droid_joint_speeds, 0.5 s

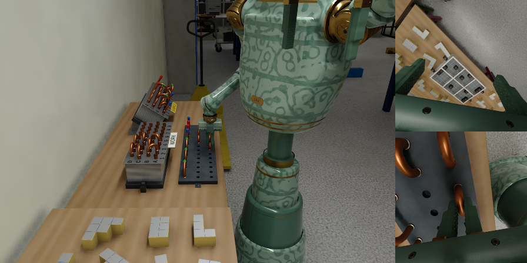R joints -40 19 4 104 40 -75 -35, 103 -354 32, 1 0 -100, -84 54 -1, 12. L joints -21 132 26 88 163 -109 51, 414 414 636, 0 0 -100, -1 100 0, 110. Torso joints 572. Base. Camera 848 739 727, -47 -77 -43, -85 53 -2

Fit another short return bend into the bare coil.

[-0.08, -0.01, 0.12, 0.30, 0.14, -0.30, 0.23, 1.00, 0.00, 0.00, 0.00, 0.00, 0.00, 0.00, 0.00, 0.00, 0.001, 0.000, 0.000, 0.000]
